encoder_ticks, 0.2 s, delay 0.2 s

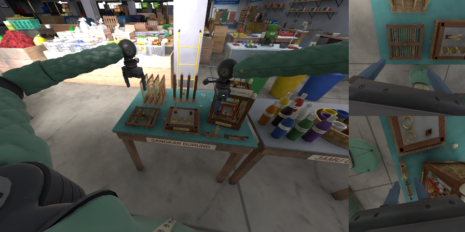R joints 112 26 -114 106 -75 71 -30, 725 0 979, 0 1 -100, 98 22 1, 37. L joints 90 75 -81 111 93 -98 37, 675 491 1032, 0 0 -100, 0 -100 0, 110. Torso joints 618. Base. Head 21 42. Camera 140 34 1384, 69 26 -67, 35 -93 0
3320,2347,751,3253,1197,2856,1711,37,3070,2898,1127,3316,3106,932,2468,110,618,0,0,2048,2285,2521

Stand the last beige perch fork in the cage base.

3274,2386,694,3290,1123,2799,1719,37,3069,2899,1127,3315,3105,933,2466,110,618,0,0,2048,2284,2521
